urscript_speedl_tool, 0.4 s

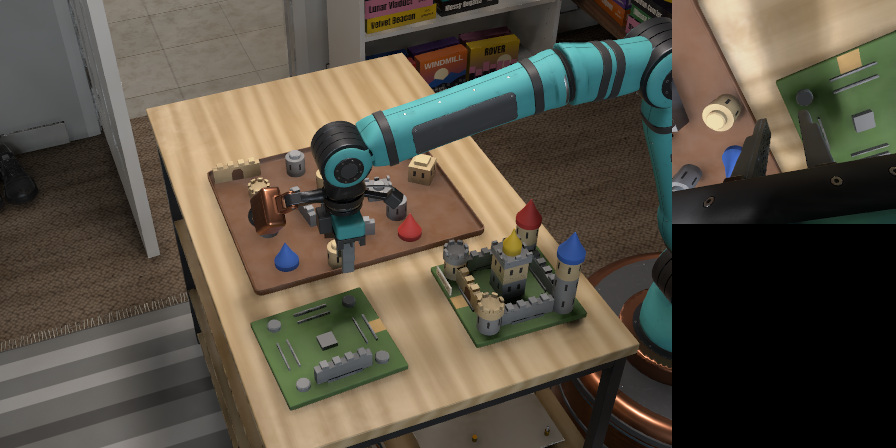R -22 1071 1127, 0 100 0, 23 0 -97, 30. Camera 1165, -2 66 75, 100 4 0

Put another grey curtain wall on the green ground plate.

speedl(in_tool([0.055, -0.214, 0.004, -0.01, 0.01, 0.21]), a=5)
rq_move(185)
